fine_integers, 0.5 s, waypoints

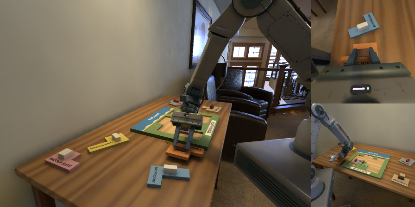R 217 398 47, -56 39 -73, 57 82 -1, 35. Camera -272 588 347, 94 -18 -27, -19 -98 1
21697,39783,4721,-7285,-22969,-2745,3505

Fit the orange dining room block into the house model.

29498,37811,8841,-10885,-21787,-4160,2485
